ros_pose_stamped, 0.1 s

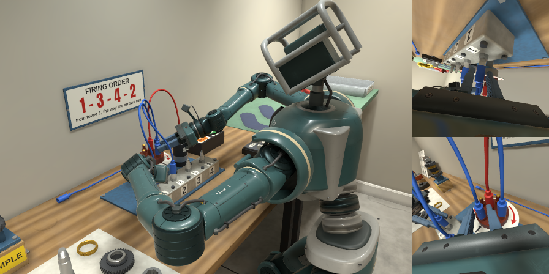R 495 127 987, 60 71 -35, 76 -65 0, 27. L 417 240 944, 40 -71 -58, 87 49 0, 27. Base. Camera -242 906 1466, 53 -75 -39, -82 -57 -1
right_pose: {position: {x: 0.4952, y: 0.1269, z: 0.9871}, orientation: {x: -0.747, y: -0.345, z: -0.515, w: 0.240}}
right_gripper: {position: 0.0274}
left_pose: {position: {x: 0.4173, y: 0.2398, z: 0.9439}, orientation: {x: 0.448, y: 0.769, z: -0.229, w: 0.394}}
left_gripper: {position: 0.0267}
base: {forward: 0.0000, left: 0.0000, turn_left: 0.000}

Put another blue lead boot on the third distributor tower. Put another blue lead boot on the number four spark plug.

right_pose: {position: {x: 0.4910, y: 0.1218, z: 0.9884}, orientation: {x: -0.750, y: -0.352, z: -0.509, w: 0.234}}
left_pose: {position: {x: 0.4135, y: 0.2456, z: 0.9474}, orientation: {x: 0.448, y: 0.769, z: -0.230, w: 0.394}}
left_gripper: {position: 0.0327}
base: {forward: -0.0002, left: 0.0001, turn_left: 0.000}
